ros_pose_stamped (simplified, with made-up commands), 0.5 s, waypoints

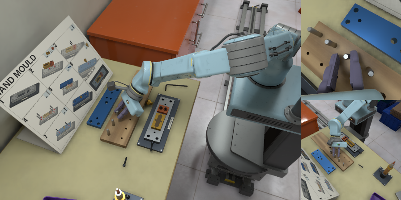R 578 395 786, 50 50 -71, 70 -71 -1, 21. Camera 289 852 1520, 21 -58 -79, -95 -33 -1
pose: {position: {x: 0.5781, y: 0.3946, z: 0.7863}, orientation: {x: -0.854, y: -0.351, z: -0.354, w: 0.149}}
gripper: {position: 0.0210}

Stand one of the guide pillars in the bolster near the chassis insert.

pose: {position: {x: 0.5781, y: 0.3946, z: 0.7866}, orientation: {x: -0.856, y: -0.351, z: -0.350, w: 0.149}}
gripper: {position: 0.0006}
